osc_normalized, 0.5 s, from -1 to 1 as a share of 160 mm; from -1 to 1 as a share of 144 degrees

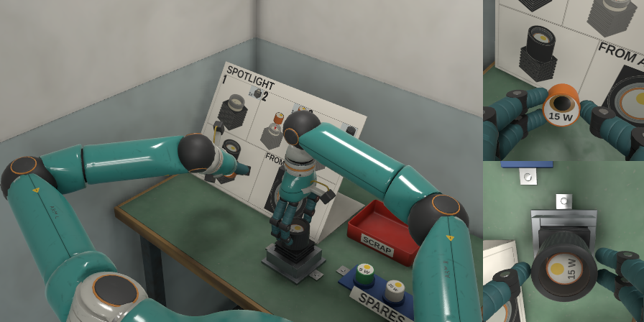R 545 78 98, 1 1 -100, -94 35 0, 62, tips 0 -40 145, 12 38 146, -12 39 147. L 635 262 143, 76 3 -65, 4 -100 0, 28, tips 0 23 145, 12 -22 146, -12 -22 146. Base. Camera -413 -160 911, 78 29 -55, 35 -94 0

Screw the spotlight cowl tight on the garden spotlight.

[-0.001, 0.001, 0.004, 0.000, 0.000, -0.006, 0.38, 0.000, 0.029, 0.000, 0.000, -0.038, 0.000, 0.000, -0.044, 0.000, 0.000, 0.000, 0.000, 0.000, 0.000, 0.000, 0.80, 0.000, 0.000, 0.000, 0.000, 0.000, 0.000, 0.000, 0.000, 0.000, 0.000, 0.000, 0.000]
